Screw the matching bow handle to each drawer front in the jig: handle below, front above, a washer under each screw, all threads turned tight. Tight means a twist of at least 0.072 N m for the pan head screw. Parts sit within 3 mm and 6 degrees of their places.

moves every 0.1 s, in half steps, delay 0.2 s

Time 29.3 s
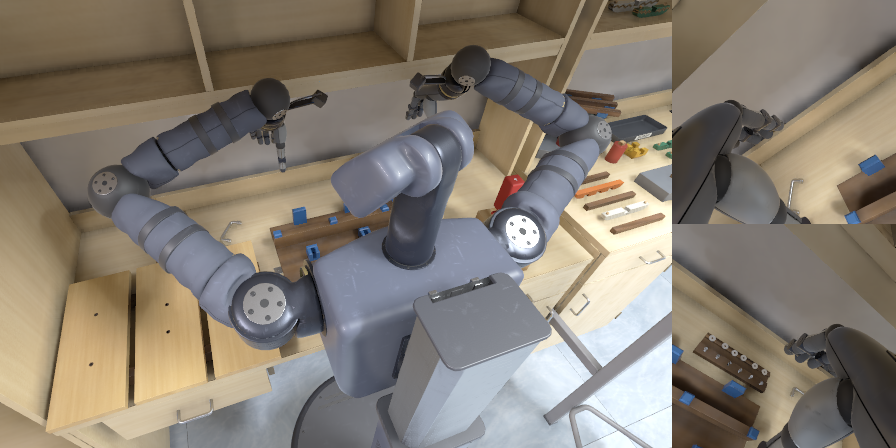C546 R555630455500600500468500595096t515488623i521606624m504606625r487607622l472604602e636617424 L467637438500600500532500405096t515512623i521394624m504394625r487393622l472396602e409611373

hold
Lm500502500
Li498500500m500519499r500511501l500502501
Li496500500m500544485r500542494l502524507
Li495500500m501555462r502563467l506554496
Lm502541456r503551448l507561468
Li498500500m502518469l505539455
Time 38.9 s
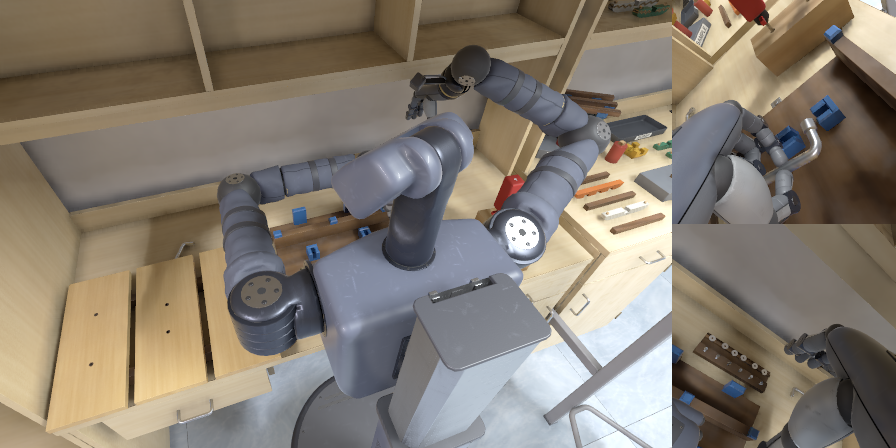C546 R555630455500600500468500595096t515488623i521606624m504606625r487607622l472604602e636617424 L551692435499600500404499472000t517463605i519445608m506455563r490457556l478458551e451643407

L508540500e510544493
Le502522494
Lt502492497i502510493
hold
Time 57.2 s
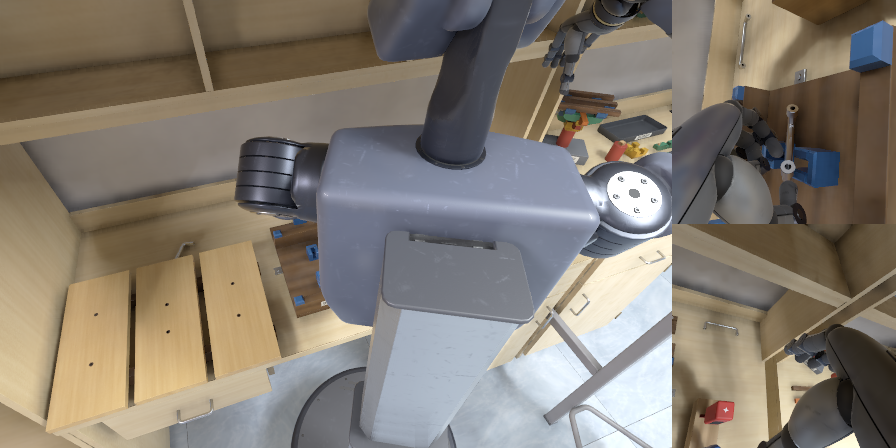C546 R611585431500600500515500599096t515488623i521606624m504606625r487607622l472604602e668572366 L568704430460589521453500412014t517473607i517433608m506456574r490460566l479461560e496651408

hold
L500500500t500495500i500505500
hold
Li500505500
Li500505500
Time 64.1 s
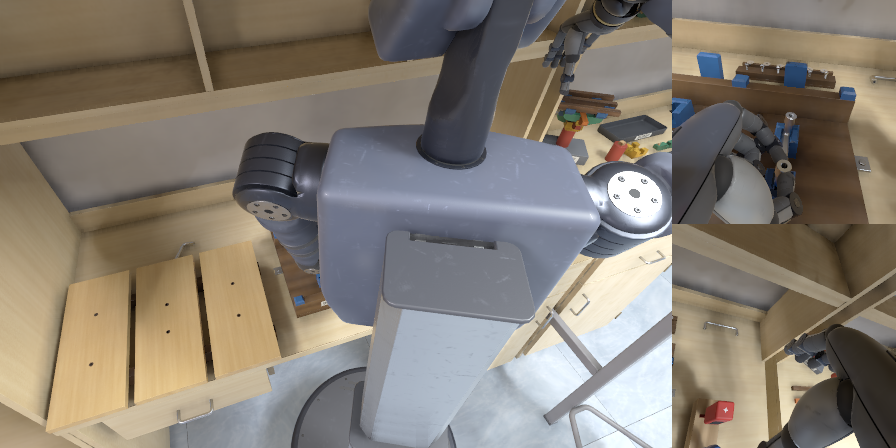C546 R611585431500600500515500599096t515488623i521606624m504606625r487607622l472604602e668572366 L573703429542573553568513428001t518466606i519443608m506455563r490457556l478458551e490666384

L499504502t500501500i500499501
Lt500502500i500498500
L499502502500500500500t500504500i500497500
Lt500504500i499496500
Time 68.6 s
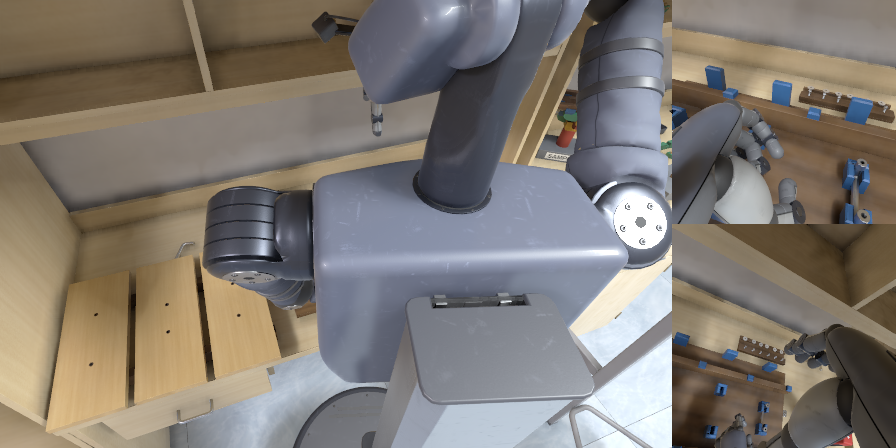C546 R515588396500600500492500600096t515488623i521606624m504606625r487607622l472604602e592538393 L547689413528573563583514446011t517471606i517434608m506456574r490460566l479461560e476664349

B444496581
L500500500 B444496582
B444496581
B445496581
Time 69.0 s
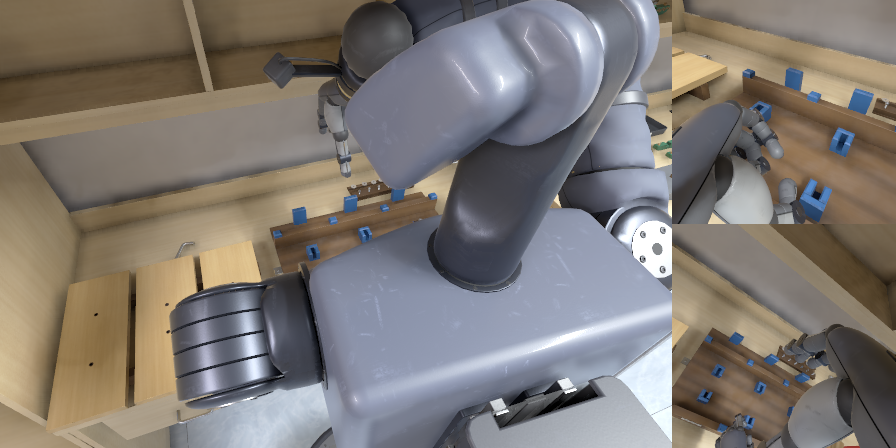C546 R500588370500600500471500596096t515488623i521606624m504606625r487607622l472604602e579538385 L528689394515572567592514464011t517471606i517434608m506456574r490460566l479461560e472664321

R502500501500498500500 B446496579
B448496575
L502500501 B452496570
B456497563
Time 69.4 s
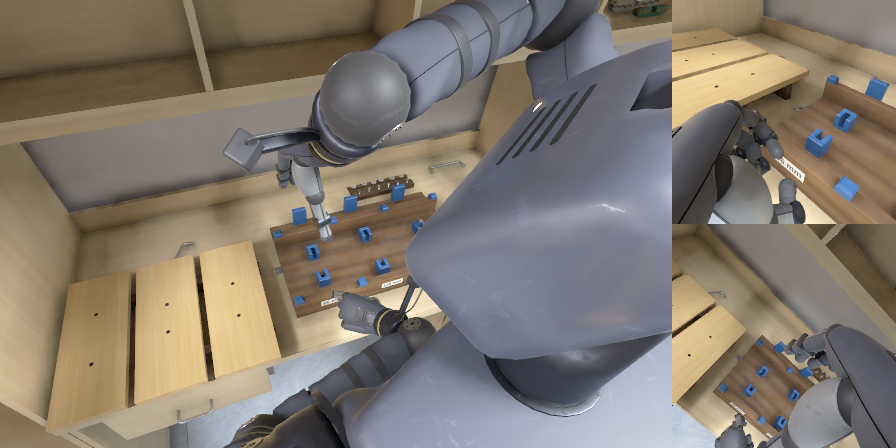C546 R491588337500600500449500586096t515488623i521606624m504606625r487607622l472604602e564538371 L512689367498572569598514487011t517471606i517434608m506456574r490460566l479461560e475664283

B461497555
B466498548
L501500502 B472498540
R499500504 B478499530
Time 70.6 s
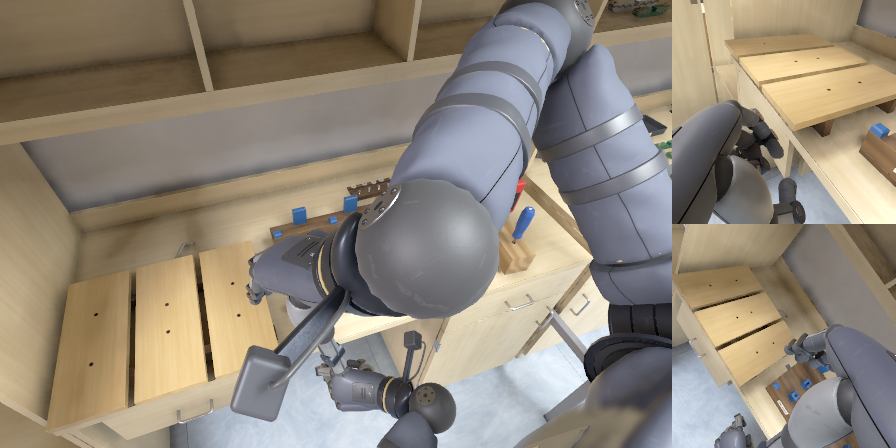C546 R492588298500600500428500569096t515488623i521606624m504606625r487607622l472604602e553538349 L505689332480573566598514515011t517471606i517434608m506456574r490460566l479461560e492664241

B500499449
B499499442
B500499436
L502500501 B500499430
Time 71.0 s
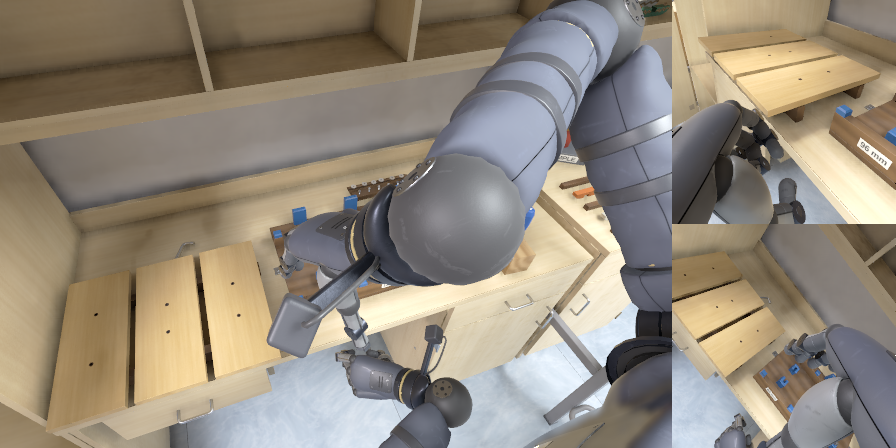C546 R499588306500600500437500577096t515488623i521606624m504606625r487607622l472604602e566538350 L517689338488572568599514503011t517471606i517434608m506456574r490460566l479461560e492664249

B500499426
B499499422
R502500501 B499499419
B499499417
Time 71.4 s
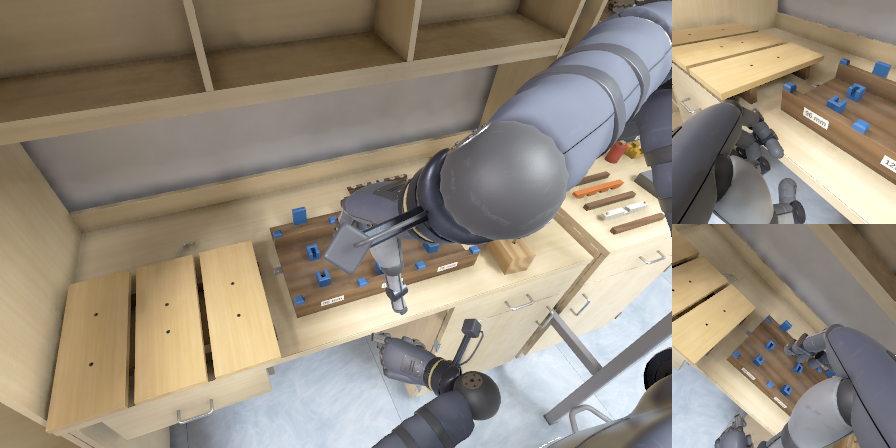C546 R513588318500600500453500588096t515488623i521606624m504606625r487607622l472604602e587538347 L537689346501572569597514483011t517471606i517434608m506456574r490460566l479461560e495664264

B500499416
B500499415
B499499417
B499499419
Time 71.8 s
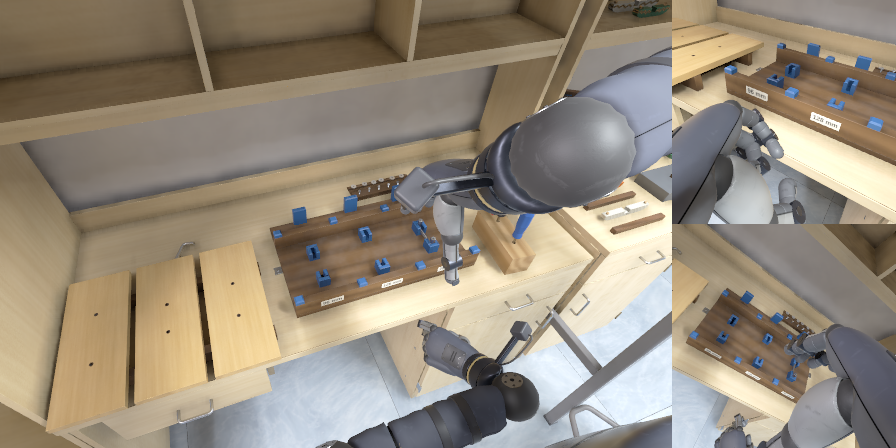C546 R533588328500600500476500597096t515488623i521606624m504606625r487607622l472604602e612538338 L563689350518572567590514460011t517471606i517434608m506456574r490460566l479461560e502664280

B499499422
B499499425
B499498431
B499498436
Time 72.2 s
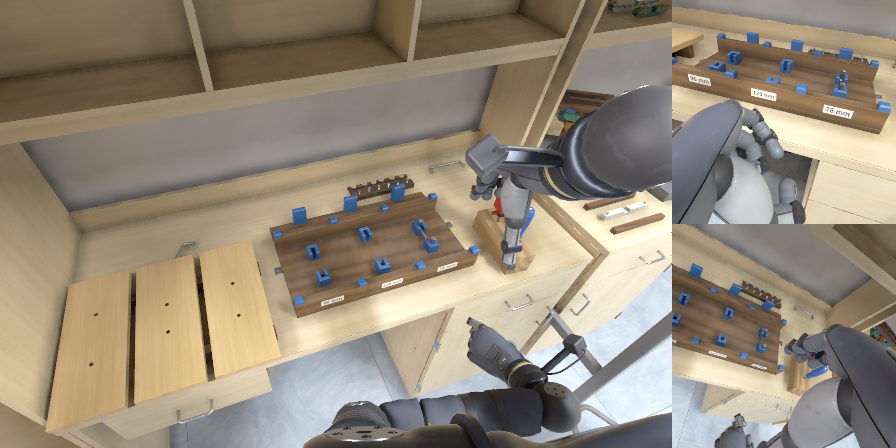C546 R554588333500600500500500600096t515488623i521606624m504606625r487607622l472604602e634538324 L588689347533572560578514439011t517471606i517434608m506456574r490460566l479461560e513664294

B499498443
B499498450
B499498457
B499498466
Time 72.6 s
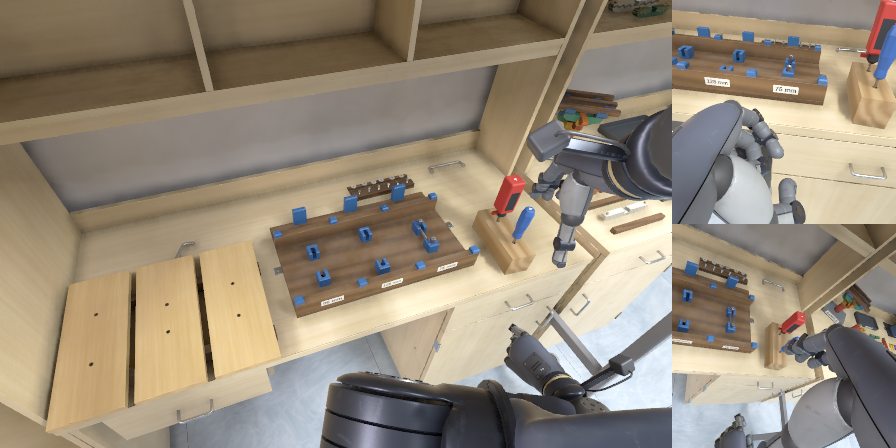C546 R574588333500600500521500598096t515488623i521606624m504606625r487607622l472604602e650538306 L610689340545573552564514424011t517471606i517434608m506456574r490460566l479461560e526664304

R498500501 B499498474
L498500501 B500498483
R496500501 L496500501 B500498492
hold
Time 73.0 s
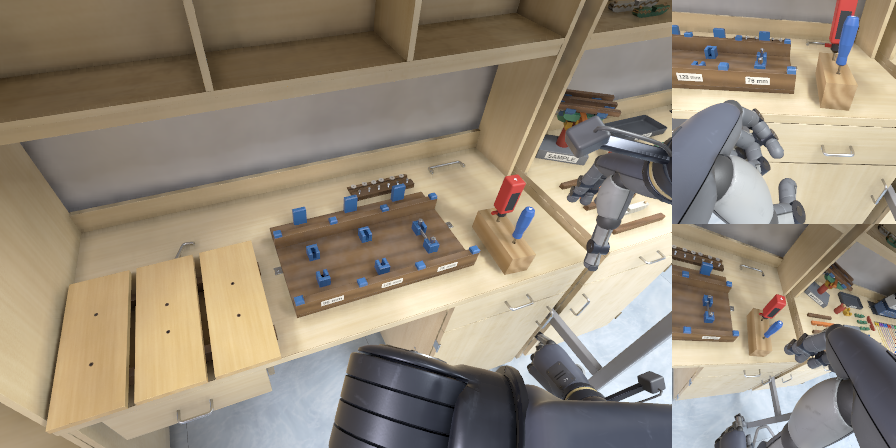C546 R582588332500600500530500595096t515488623i521606624m504606625r487607622l472604602e655538299 L619689335550572547556515419011t517471606i517434608m506456574r490460566l479461560e531664307

hold
hold
hold
hold
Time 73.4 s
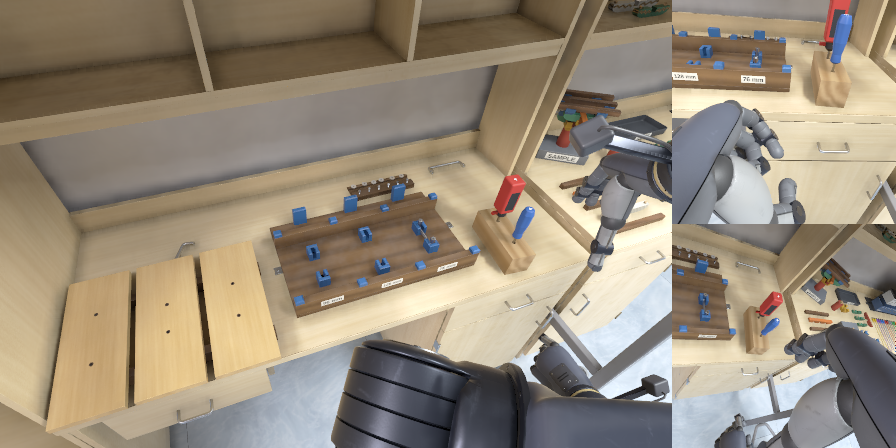C546 R582588332500600500531500595096t515488623i521606624m504606625r487607622l472604602e655538299 L619689335550572547556514418011t517471606i517434608m506456574r490460566l479461560e531664307

hold
hold
B500500500
Lt500502503i500498505m500500503
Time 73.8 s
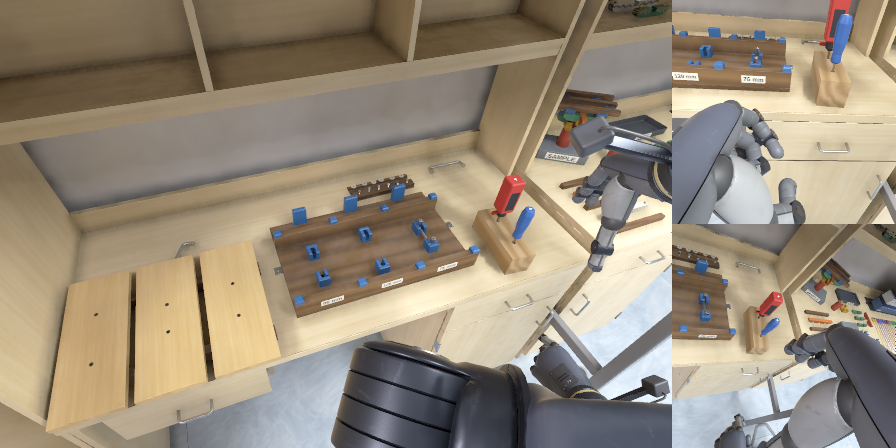C546 R582588331500600500531500595096t515488623i521606624m504606625r487607622l472604602e655538299 L619689334550572547556514418011t517471606i517434608m506456574r490460566l479461560e531664307

Lt501510512i498487514m499498517r500501509l501501503
Lt500525518i500473517m498479540r498493535l502503519
Lt499534514i502469511m498456546r495462553l498483543
Lt498529505i503478503m499446532r496438543l493447543
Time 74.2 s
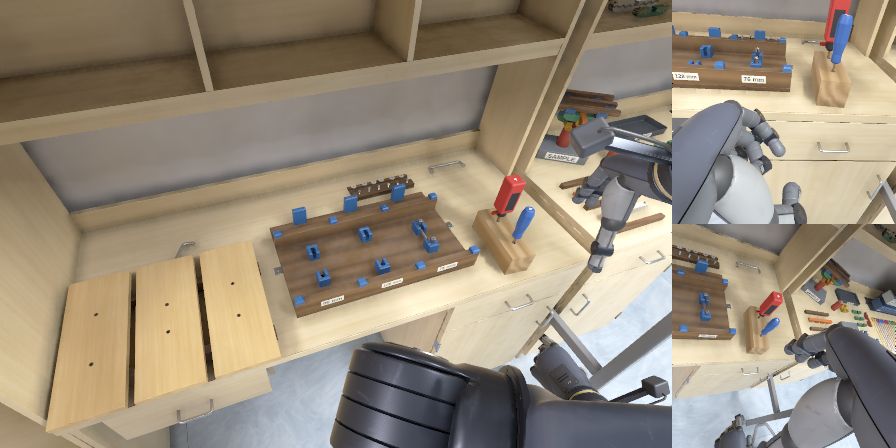C546 R582588331500600500531500595096t515488623i521606624m504606625r487607622l472604602e655538298 L619689334550572547555514418021t518477614i516425619m506456585r490461572l479462562e531664307

Lt498516499i504491499m500459511r497448521l490437522
Lt498507498i503495498m500476500r502471503l495453499
Li502496499m500490499r502486498l500483495
Ll501494497
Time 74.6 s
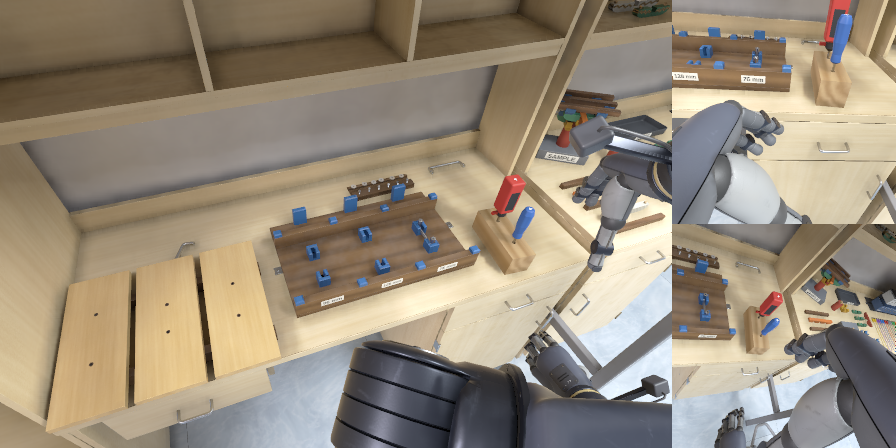C546 R582588331500600500531500595096t515488623i521606624m504606625r487607622l472604602e655538299 L619689334550572547555514418096t516510624i520398625m504400626r486403624l472409608e531664307

Ll500496498
hold
hold
L477500502500508508500t500487501i500508501m500508500r500508500l501509505
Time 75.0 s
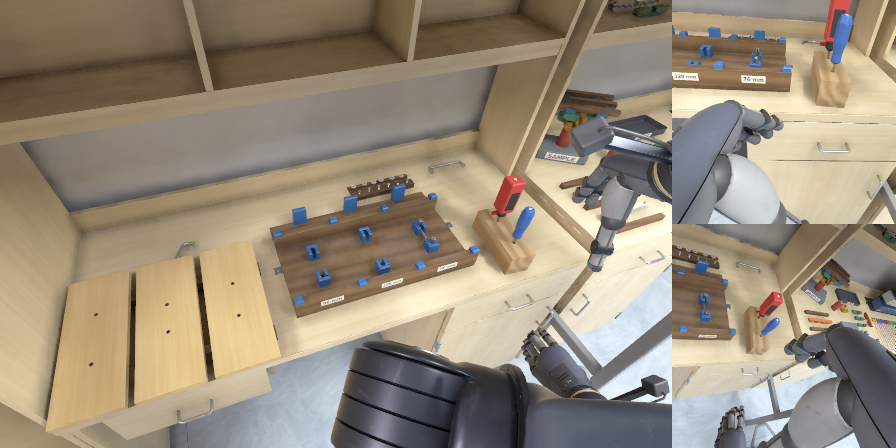C546 R582588331500600500531500595096t515488623i521606624m504606625r487607622l472604602e655538299 L619689334550572547556514418096t515512623i521394624m504394625r488393622l472397603e531664307

L451500504499518518500t500483501i500512501m500512500r500512500l501509505
L422502509500526527500t500485501i500513501m500512500r500512500l501508504e417490542
L405502510501532534500t500487500i500512500m500512500r500511500l500509503e401478553
L395504511499538539500t500486500i500512500m500512500r500512500l500511502e388468555
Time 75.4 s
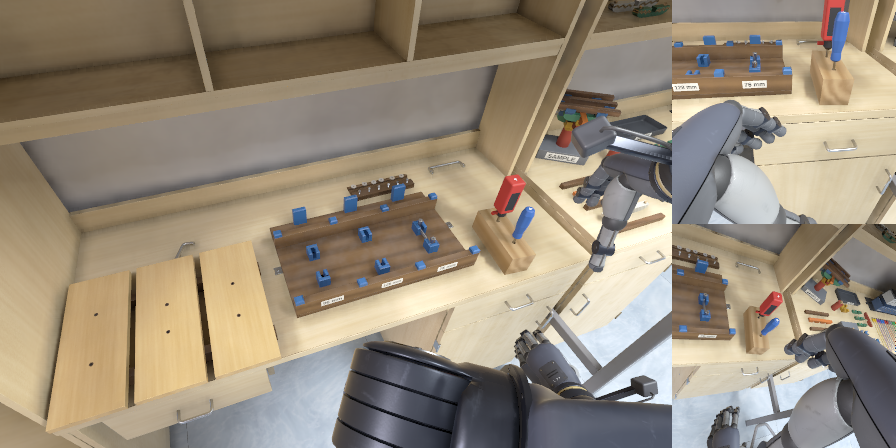C546 R582588331500600500531500595096t515488623i521606624m504606625r487607622l472604602e655538299 L612689335548577542547519414080t515499624i521404625m504403625r488403622l472404606e525664309

L393504510500540542500t500487500i500511500m500512500r500512500l500511501e385456552
L391504510500540542500t500489500i500511500m500512500r500512500l500513500e386446548
L389504509500540542500t500491500i500512500m500512500r500512500l500512500e388436542
L389504509498540541500t500501500i500504500m500505500r500507500l500504500e391428533
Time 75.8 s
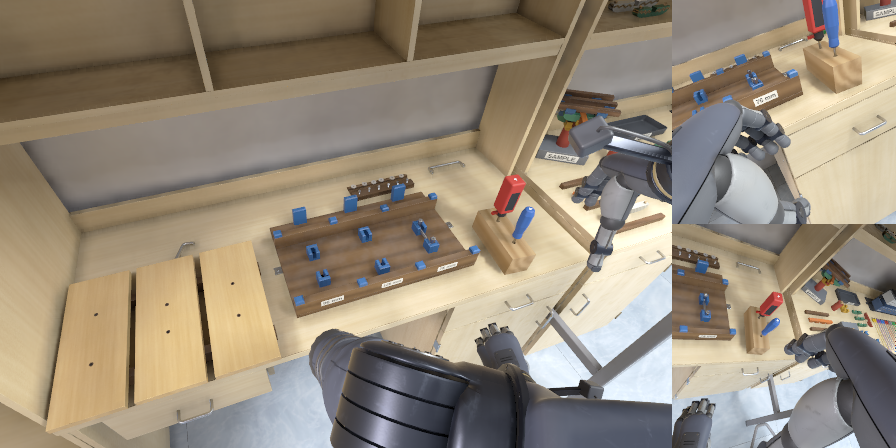C546 R582588331500600500531500595096t515488623i521606624m504606625r487607622l472604602e655538299 L589691336534589531515528405050t515483624i521419626m504418625r488417622l473417609e502658320

L391504510498540541500t501497499i500503499r500506500l500503500e395420524
L392506506500540542500t500499500i500504500m500504500l500502500e402414515
L393506504500538542500t500497500m500505500r500504500l500503500e407412504
L393506502500538542500t500501500i500499500m500501499r500502500e412412493
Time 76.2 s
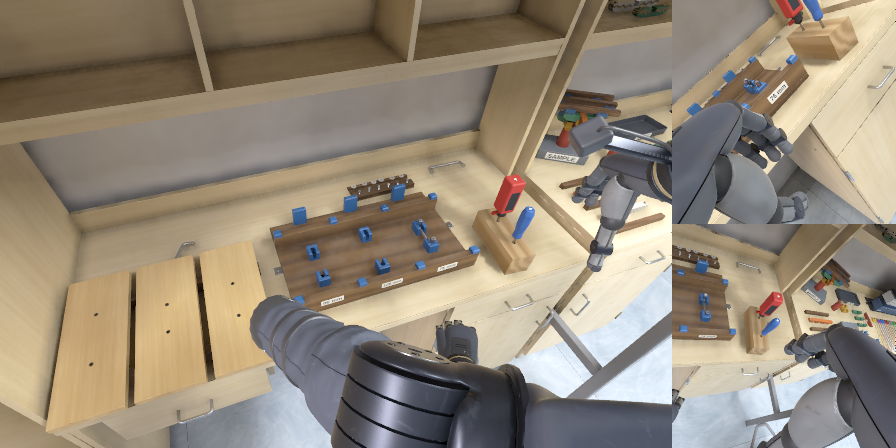C546 R582588331500600500531500595096t515488623i521606624m504606625r487607622l472604602e655538299 L565692338514596524477526406038t515479624i521427625m504425626r488427622l472426609e479643328

L394506500500540542500t500493499i500503499m500502499
L394506498498540541500t500498500i500501500m500501500
L395506496498540541500t500497500i500503500
L395506495500540542500t501492498i500506499m500503499
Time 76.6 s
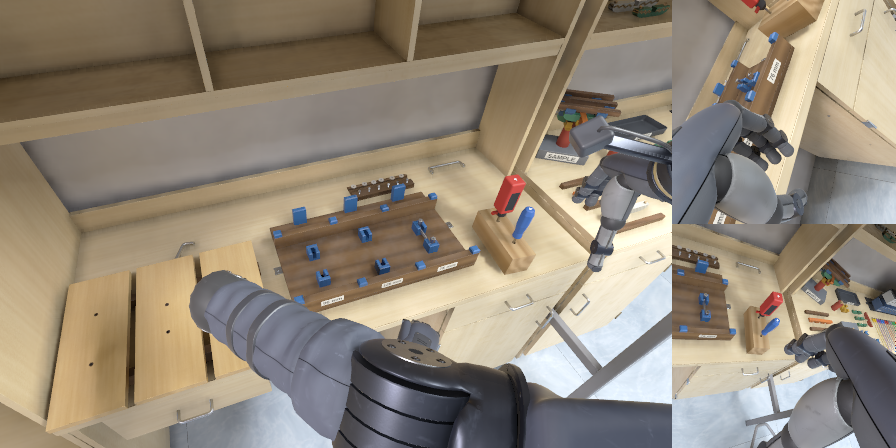C546 R582588331500600500531500595096t515488623i521606624m504606625r487607622l472604602e655538299 L538693338488596524441512420029t515474624i521431625m504430625r488430622l472428609e456620325

L396508491500540542500t500501500i500499500m500501500
L398508487500540542500t500503501
L396508484500540542500i500497501
L397508482500540542500
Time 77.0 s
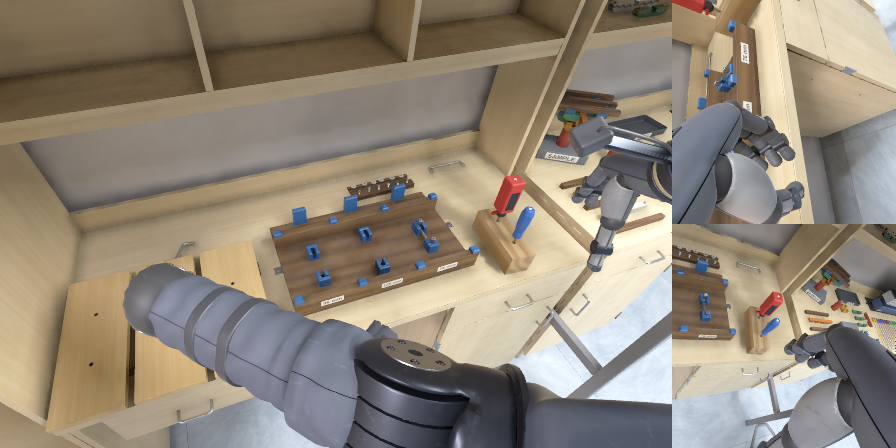C546 R582588331500600500531500595096t515488623i521606624m504606625r487607622l472604602e655538299 L518695337469590530422494438025t515472623i521433625m504431625r488430622l472428609e446608317

L397510481498538543500
L398510479498538543500
L398510477500540542500
L398508472500540542500
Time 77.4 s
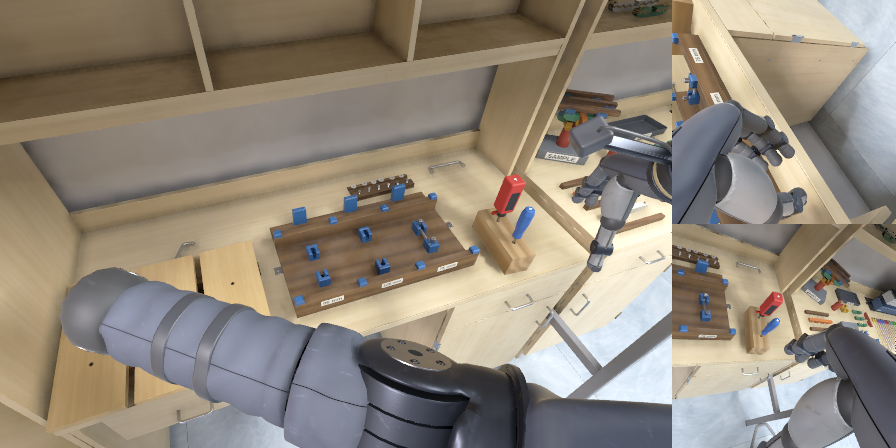C546 R582588331500600500531500595096t515488623i521606624m504606625r487607622l472604602e655538299 L495696334453578540413468462030t515476625i521431626m504431625r488430622l472428609e439595306

L398508470500540542500
L399510467500540542500e492472469
L400510465500540542500e494476471
L399508467500540542500
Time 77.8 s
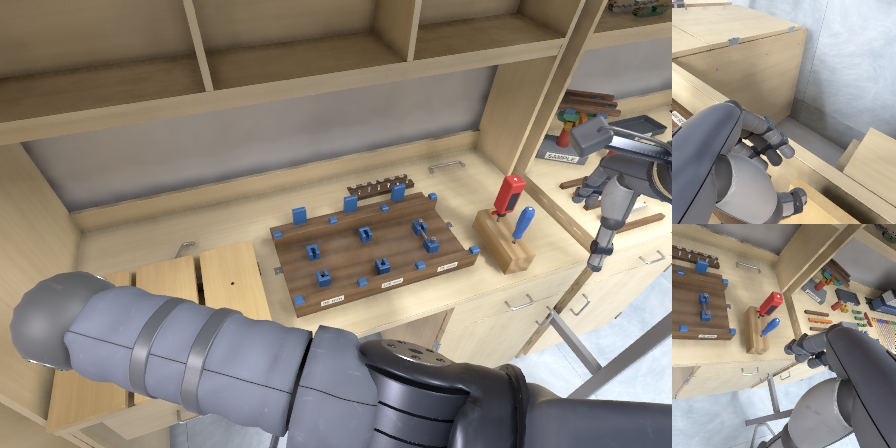C546 R582588331500600500531500595096t515488623i521606624m504606625r487607622l472604602e655538299 L473697328446563556420442488030t515476625i521431626m504431625r488430622l472428609e436586298

L398510464498540543500
L399510462498538543500
L398508464500538542500e503502511
L398508464500540542500e505510524
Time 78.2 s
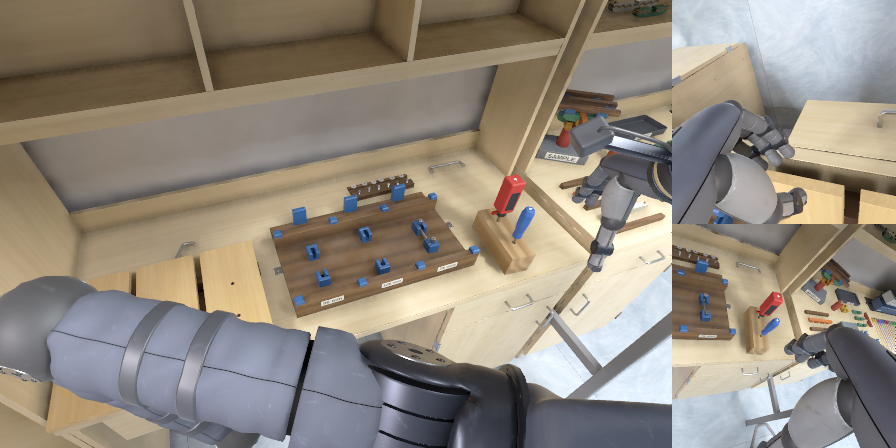C546 R582588331500600500531500595096t515488623i521606624m504606625r487607622l472604602e655538299 L449699320449544574445417511030t515476625i521431626m504431625r488430622l472428609e435582294

L400508465498540541500e504520522
L404508466499536539500e505528520
L412508474500532535500
L433518493499522525500
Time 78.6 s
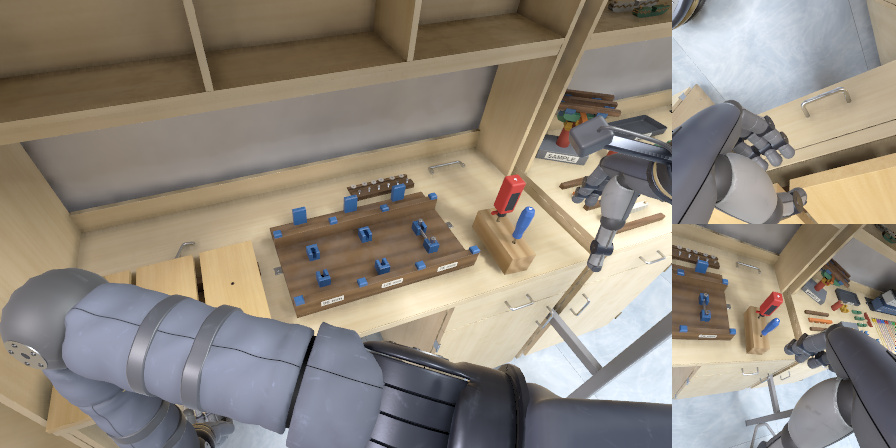C546 R582588331500600500531500595096t515488623i521606624m504606625r487607622l472604602e655537299 L428700313461530587477405523030t515476625i521431626m504431625r488430622l472428609e436585298

L457524512500512515500
L482518513
hold
L500498500500500500500
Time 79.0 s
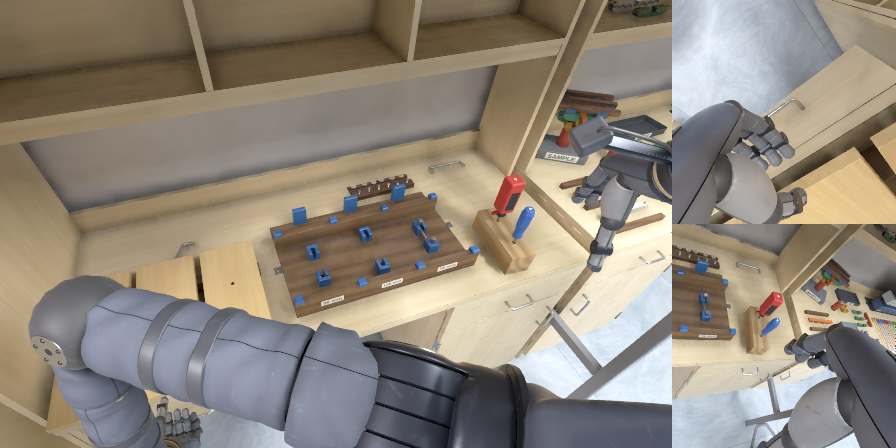C546 R582588331500600500531500595096t515488623i521606624m504606625r487607622l472604602e655538299 L418704314469526591492403525030t515476625i521431626m504431625r488430622l472428609e436591300

L500498500
hold
L499500504
L491500516
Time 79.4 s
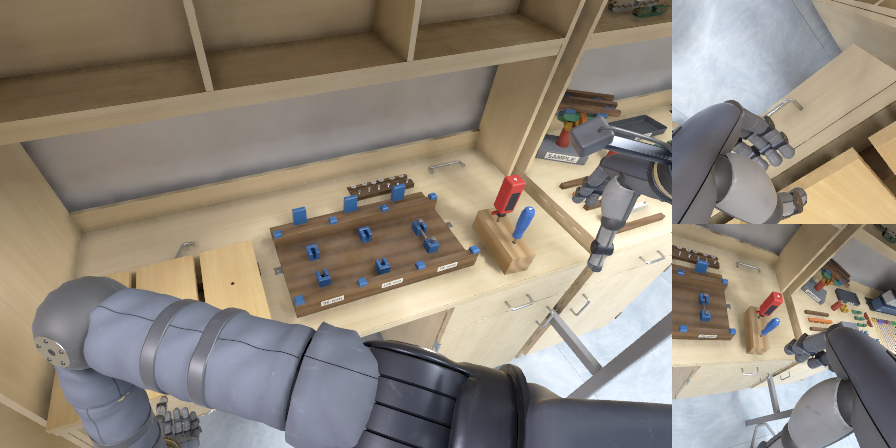C546 R582588331500600500531500595096t515488623i521606624m504606625r487607622l472604602e655538299 L418704314469526591492403525030t515476625i521431626m504431625r488430622l472428609e437592300

L484498533
L484498539
L486500540
L487500538
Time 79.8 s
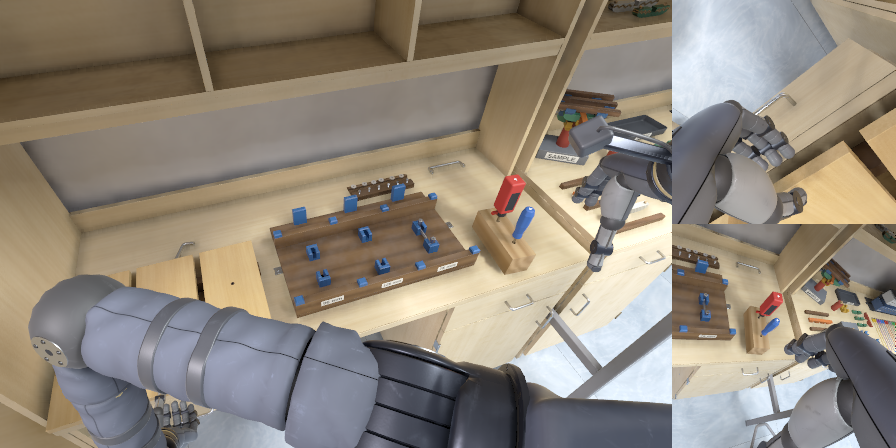C546 R582588331500600500531500595096t515488623i521606624m504606625r487607622l472604602e655538299 L415704320469526591492403525030t515476625i521431626m504431625r488430622l472428609e436590300

L487500538
L487500536
L490498535
L494498521
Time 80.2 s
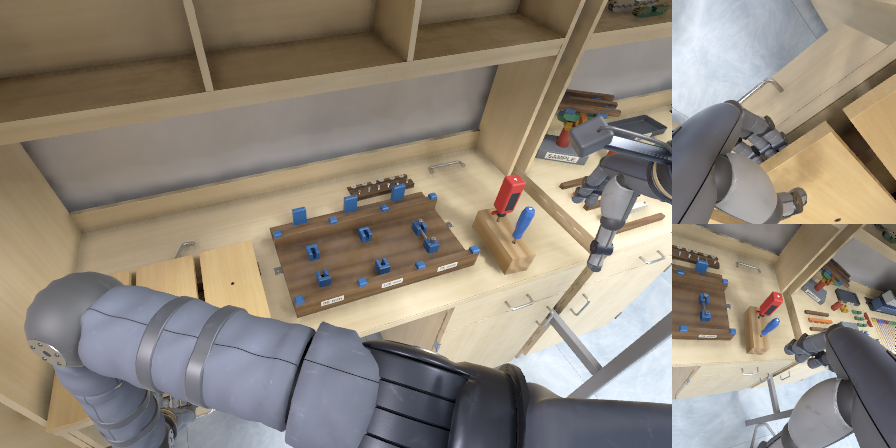C546 R582588331500600500531500595096t515488623i521606624m504606625r487607622l472604602e655538299 L413704327469526591492403525030t515476625i521431626m504431625r488430622l472428609e436589300

hold
hold
Lt500495500i500505500m500504500r500505500l500504500
Lt500494500i500506500m500505500l500505500
Lt500494500i500506500m500505500r500505500l500505500
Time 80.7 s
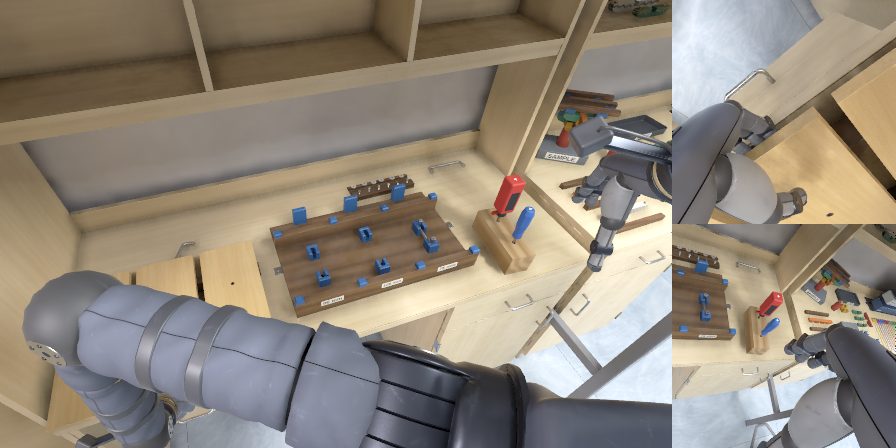C546 R582588331500600500531500595096t515488623i521606624m504606625r487607622l472604602e655538299 L412704331469526591492403525030t515476625i521431626m504431625r488430622l472428609e436589300

L500500500t500495500i500501500m500505500r500506500l500501500
Lt500496500m499500500r500506500l500499500
Lt500495500m500499500r500500499
Lt500495500
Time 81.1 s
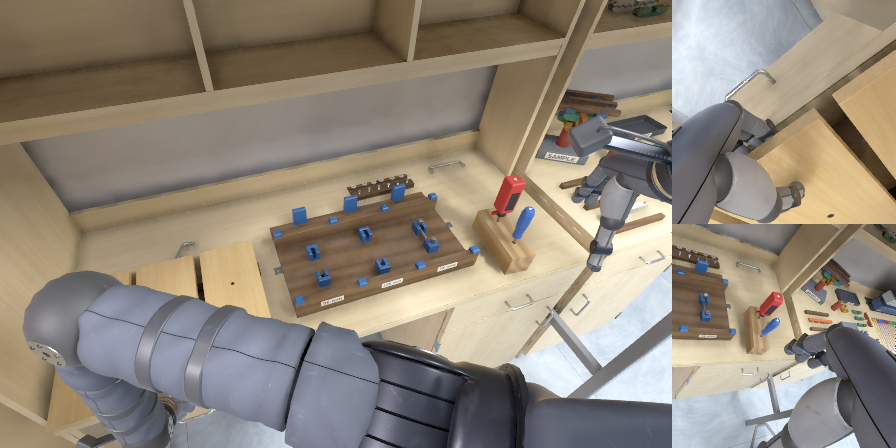C546 R582588331500600500531500595096t515488623i521606624m504606625r487607622l472604602e655538299 L412704330469526591492403525017t515468625i521436626m504436626r488436622l472432609e436589300

Lt500495500r500500499
Lt500494498i500505499m500503499l500501500
Lt502479491i499514495m500507497r500503499
Lt504466482i499521492m500511495r501506498l500502500
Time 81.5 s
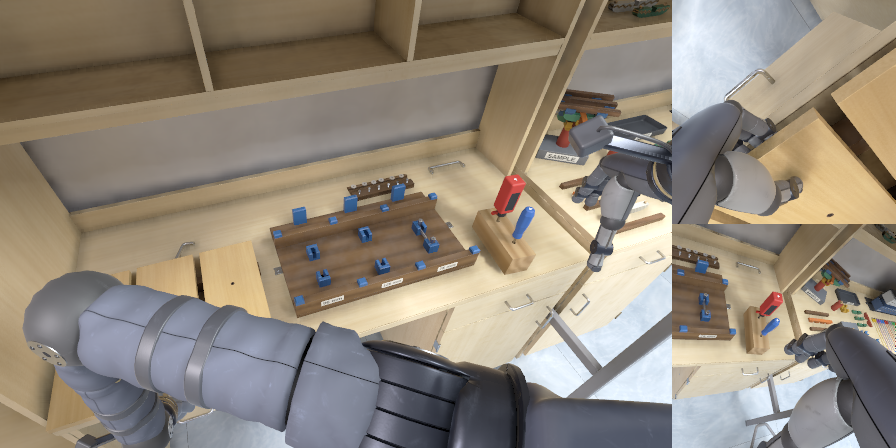C546 R582588331500600500531500595096t515488623i521606624m504606625r487607622l472604602e655538299 L412704331469526591492403525013t515464625i521436626m504435625r487434622l472431609e436589300

Lt505463479i499523491m500512495r501507498l500503500
hold
Lt505465480l501503500
Ll501504499
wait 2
L503494497512500501500
L504488495521500506500
L502486494527500508500
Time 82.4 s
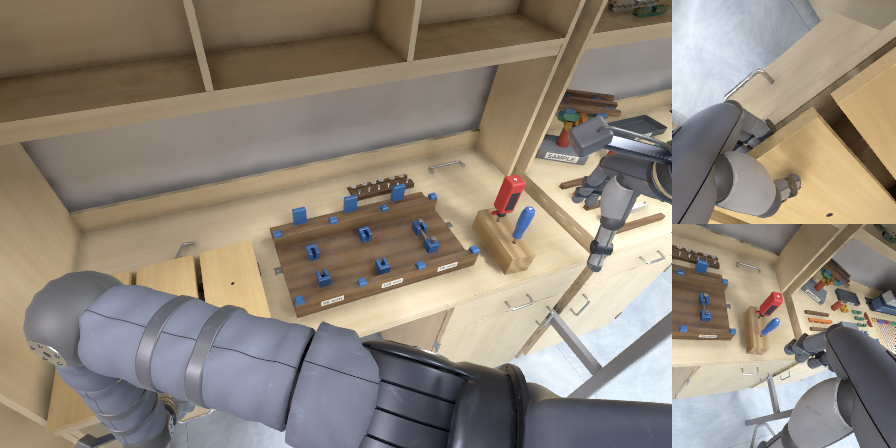C546 R582588331500600500531500595096t515488623i521606624m504606625r487607622l472604602e655538299 L412703331468525592493403524010t515462623i520437625m503436625r488436622l472433609e436590300

L502484494527500508500
L504482495529500508500
L504478495531500509500
L502474494532500511500
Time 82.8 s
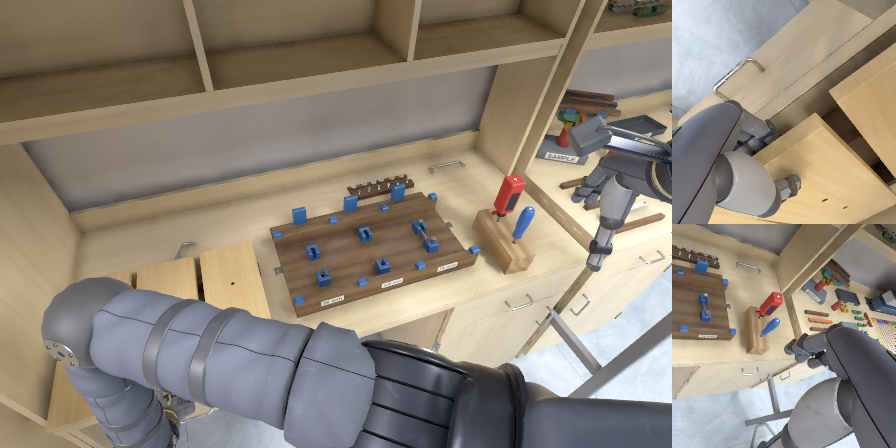C546 R582588332500600500531500595096t515488623i521606624m504606625r487607622l472604602e655538299 L412701330468508594498400508010t515462624i520438625m503437624r488437621l473435608e437595302

L501468496532500511500
L501464496533500509500t505463479m501509497
L503458497533500509500
L506446502526500510500
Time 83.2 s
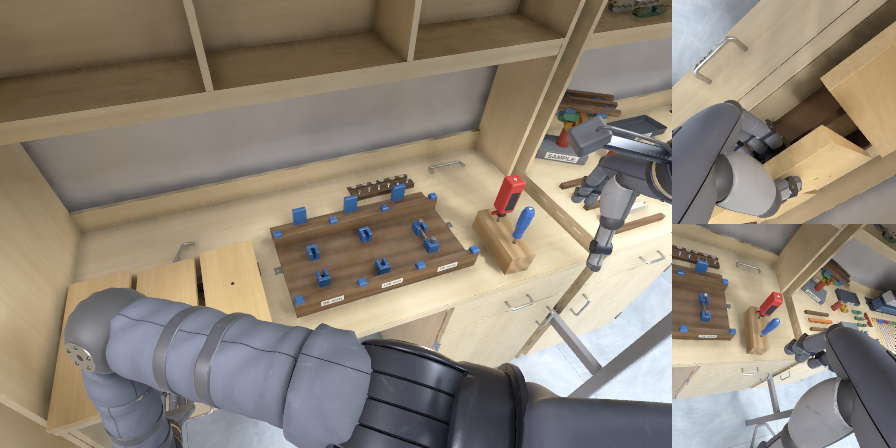C546 R582588332500600500531500595096t515488623i521606624m504606625r487607622l472604602e655538299 L412694329468484593505401485011t516464624i520437625m503437624r488438621l473436608e439603303

L516436509521500506500
L533436524
L553446538
L573468550
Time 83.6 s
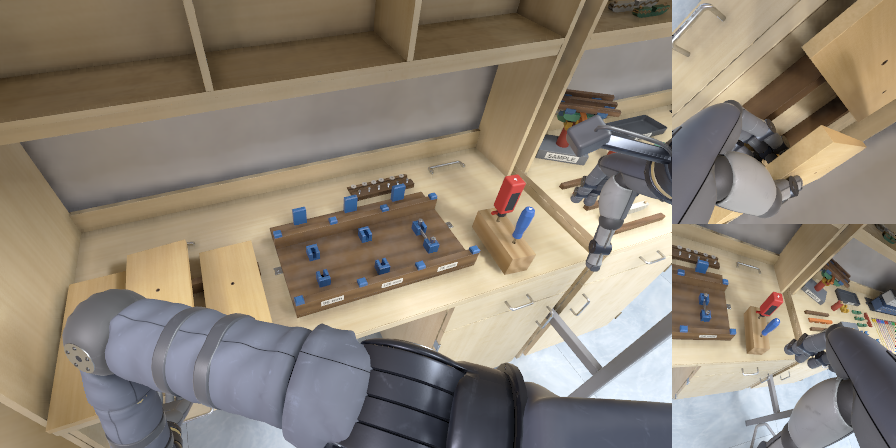C546 R582588332500600500531500595096t515488623i521606624m504606625r487607622l472604602e655538299 L414684329469470590509405472011t516463624i520437625m504437624r488438621l473436608e438600302

L583486558
L587496561
L587498561
L587498559
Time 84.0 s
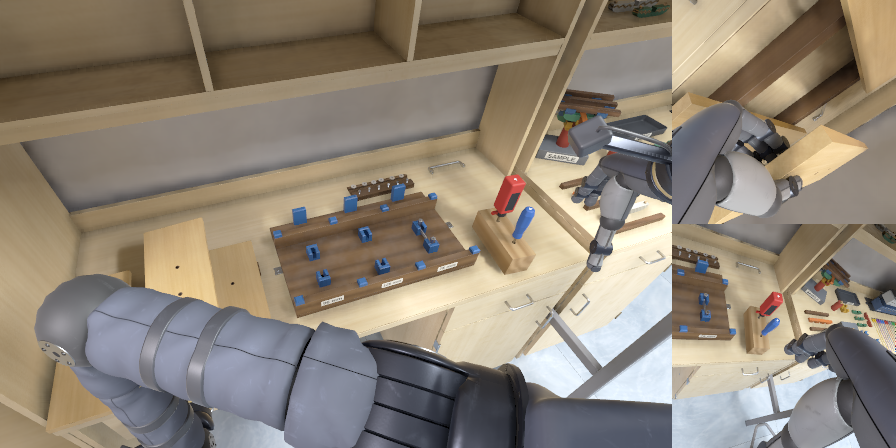C546 R582588332500600500531500595096t515488623i521606624m504606625r487607622l472604602e655538299 L430678340469469590510405471011t516463624i520437625m504437624r488438621l473436608e437592302

L589498559
L589496559
L589496559
L590496557
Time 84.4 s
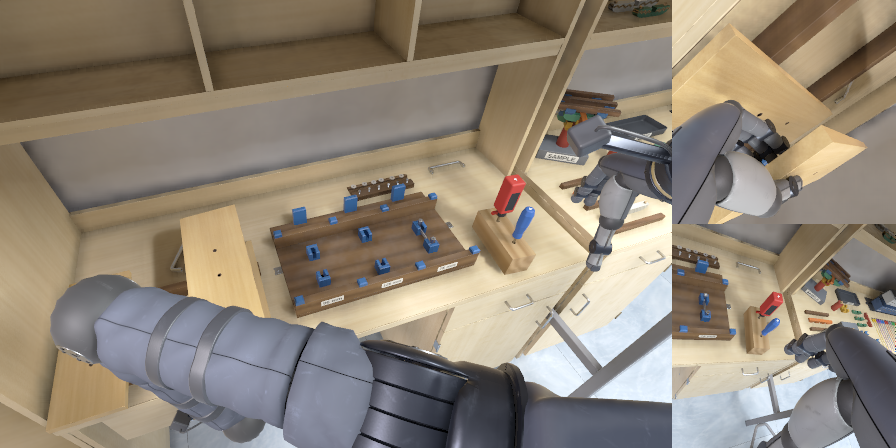C546 R582588332500600500531500595096t515488623i521606624m504606625r487607622l472604602e655538299 L448678353469469590510405471011t516463624i520437625m504437624r488438621l473436608e439598305

L590498555
L593498552e529548544
L594496550
L596496549
